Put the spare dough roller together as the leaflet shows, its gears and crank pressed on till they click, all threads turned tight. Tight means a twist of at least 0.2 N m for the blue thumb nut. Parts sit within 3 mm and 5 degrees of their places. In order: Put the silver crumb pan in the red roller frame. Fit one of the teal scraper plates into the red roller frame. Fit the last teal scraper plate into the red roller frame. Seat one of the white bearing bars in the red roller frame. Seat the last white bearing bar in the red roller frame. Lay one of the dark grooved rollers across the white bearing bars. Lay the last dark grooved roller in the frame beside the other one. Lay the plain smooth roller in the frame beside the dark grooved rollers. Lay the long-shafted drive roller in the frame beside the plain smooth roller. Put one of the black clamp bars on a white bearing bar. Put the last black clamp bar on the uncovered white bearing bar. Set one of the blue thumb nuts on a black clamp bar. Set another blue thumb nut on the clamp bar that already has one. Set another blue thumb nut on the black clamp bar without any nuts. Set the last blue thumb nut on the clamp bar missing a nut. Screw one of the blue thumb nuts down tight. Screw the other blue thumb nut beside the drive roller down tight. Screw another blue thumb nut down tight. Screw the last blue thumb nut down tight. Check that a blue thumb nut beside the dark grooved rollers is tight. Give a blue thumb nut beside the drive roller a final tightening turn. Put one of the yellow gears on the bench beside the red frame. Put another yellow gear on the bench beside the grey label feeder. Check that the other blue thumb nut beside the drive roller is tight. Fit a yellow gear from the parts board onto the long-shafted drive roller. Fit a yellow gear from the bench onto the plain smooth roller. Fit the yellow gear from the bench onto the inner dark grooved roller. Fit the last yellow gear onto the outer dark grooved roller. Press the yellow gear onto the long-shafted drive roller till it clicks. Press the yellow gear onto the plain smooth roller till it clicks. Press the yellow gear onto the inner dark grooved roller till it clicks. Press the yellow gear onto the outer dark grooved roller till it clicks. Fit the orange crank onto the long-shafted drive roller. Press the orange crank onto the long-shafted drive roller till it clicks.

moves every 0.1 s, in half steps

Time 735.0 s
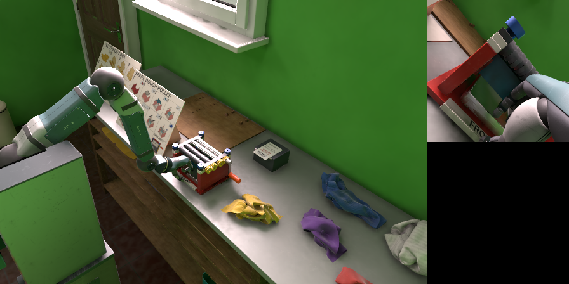C536 R475746526531594511572469562020t515522624i516571625m506543575e422619487

R503514500
R500508500
hold
hold
hold
R499500498
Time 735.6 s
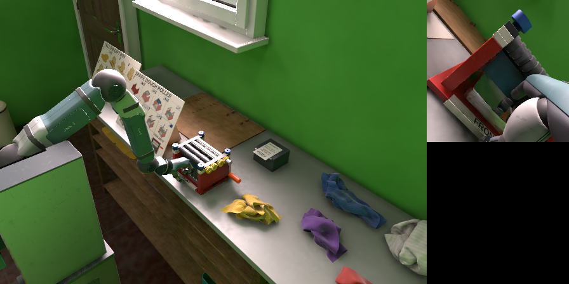C536 R475748526532594511572469562020t515522624i516571625m506543575e422621487

R495500496
R494500495
R495500496498500501500
R498500497
hold
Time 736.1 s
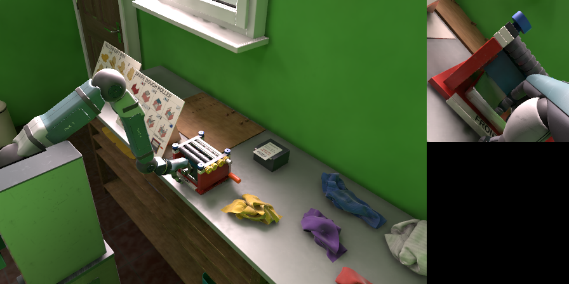C536 R475748525531594511572469562020t515522624i516571625m506543575e422621487

hold
hold
R502496503
R504492505502500499500
R502486503
R500482500
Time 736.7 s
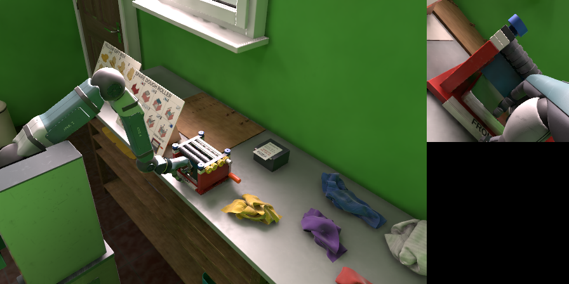C536 R475746526532594511572469562020t515522624i516571625m506543575e422620487

R491482492
R481482482
R470476467498502504500
R466468455497506510500
R481452449495514524500
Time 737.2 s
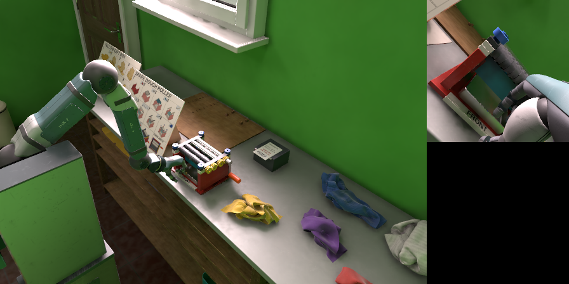C536 R469740519529595509574471561020t515522624i516571625m506543575e418612483

R506436448492524539500
R524424449490530550500
R531418449490534553500
R534418449490536553500
R534422452489536551500
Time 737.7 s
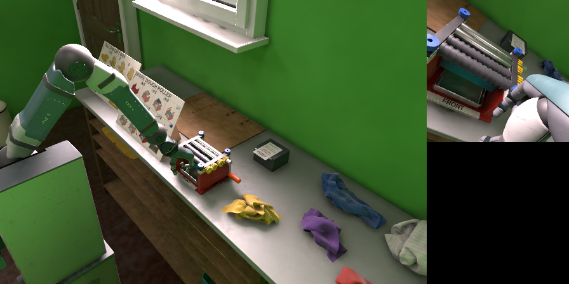C536 R473720505486599499592514537020t515522624i516571625m506543575e408595469

R530432457491532544500
R523446465491526534500
R515468476495516519500
hold
hold
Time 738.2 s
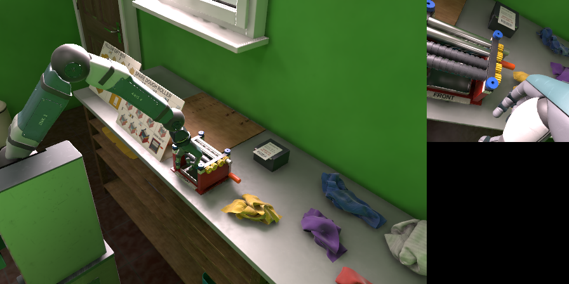C536 R476711499466594499592534521020t515522624i516571625m506543575e407593465

R500500500
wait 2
R486482488498502501500t500487500i500513500
R472464473t500482500i500518500
R458448462500504500500
R454444460500504500500
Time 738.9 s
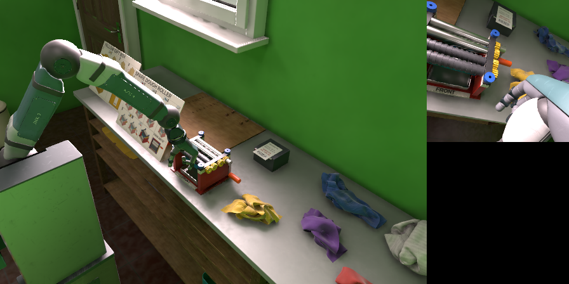C536 R471705495466594499592534519043t515507624i516587625m506543575e400589461

R458448464498504501500t500497500
R465458471500504503500
R481476482
hold
hold
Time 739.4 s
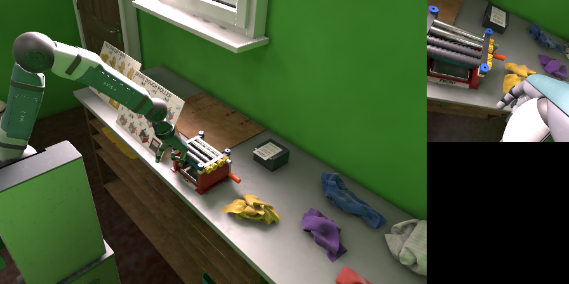C536 R464696489465594500592534517047t515504624i516589625m506543575e390583456

hold
hold
hold
hold
hold
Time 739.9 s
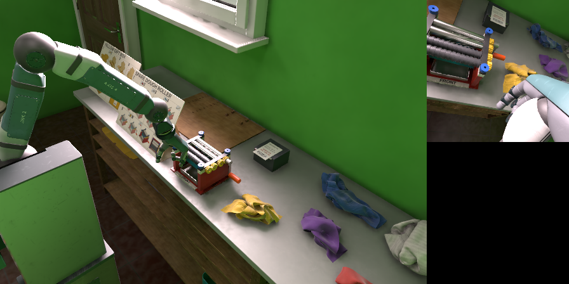C536 R464696489465594500592535517047t515504624i516589625m506543575e391583456

hold
hold
hold
hold
hold
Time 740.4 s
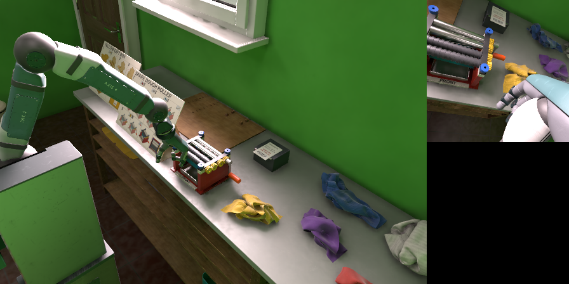C536 R464696489465594500592535517047t515504624i516589625m506543575e391583456

done
